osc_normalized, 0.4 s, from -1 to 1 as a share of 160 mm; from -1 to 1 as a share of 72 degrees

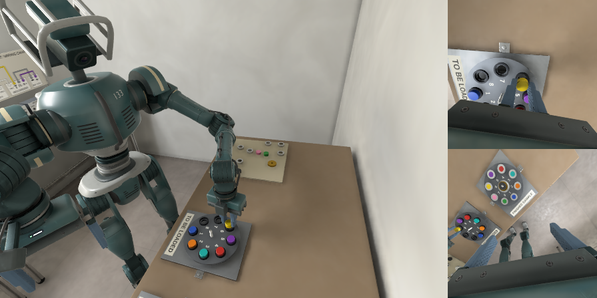R 476 -271 1165, 0 0 -100, -18 -98 0, 110. L 519 104 929, 0 0 -100, 97 24 0, 23. Base. Camera 866 -233 1542, -58 59 -56, 75 66 -9

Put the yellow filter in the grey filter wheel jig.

[0.000, 0.000, 0.000, 0.000, 0.000, 0.000, -1.00, -0.004, 0.008, -0.062, 0.000, 0.000, 0.000, 0.69, 0.000, 0.000, 0.000]
